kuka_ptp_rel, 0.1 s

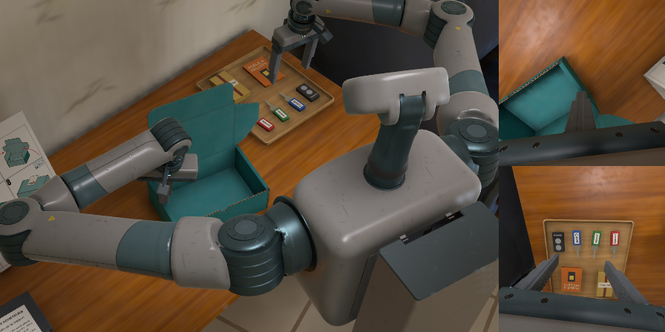R joints 84 40 -86 89 -99 85 -135, 693 -250 128, 10 2 -99, -9 100 1, 100. L joints 71 50 -82 134 65 -92 58, 485 219 96, 20 1 -98, 41 91 9, 0. Torso joints 695. Base. Camera -455 596 1420, 54 -35 -77, -49 -87 5

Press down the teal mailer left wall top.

R: PTP_REL {A1 -0.52, A2 -2.14, A3 0.26, A4 -5.55, A5 -0.69, A6 -2.40, A7 -4.20}
L: PTP_REL {A1 1.35, A2 2.11, A3 1.45, A4 0.41, A5 3.17, A6 -0.60, A7 -0.24}
